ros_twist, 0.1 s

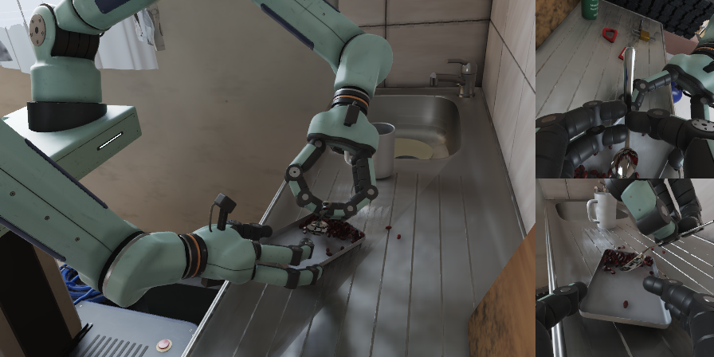R 667 -59 34, 46 78 -43, 86 -51 0, 86, tips 0 -60 177, 15 32 177, -15 65 177. L 732 -51 96, -11 -74 -67, -93 -16 33, 0, tips 0 13 159, 15 -7 160, -15 -7 160. Camera 865 -605 469, -32 82 -47, 94 31 -11

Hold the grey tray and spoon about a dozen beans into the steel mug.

right_twist: {linear: {x: 0.000, y: 0.000, z: 0.000}, angular: {x: 0.00, y: 0.00, z: 0.00}}
right_gripper: {position: 0.071}
right_thumb: {thumb_x: 0.000, thumb_y: 0.000, thumb_z: 0.000}
right_index: {index_x: 0.000, index_y: 0.000, index_z: 0.000}
right_middle: {middle_x: 0.000, middle_y: 0.000, middle_z: 0.000}
left_twist: {linear: {x: -0.006, y: 0.033, z: 0.007}, angular: {x: 0.00, y: 0.00, z: 0.00}}
left_gripper: {position: 0.000}
left_thumb: {thumb_x: 0.000, thumb_y: 0.000, thumb_z: 0.000}
left_index: {index_x: 0.000, index_y: 0.000, index_z: 0.000}
left_middle: {middle_x: 0.000, middle_y: 0.000, middle_z: 0.000}
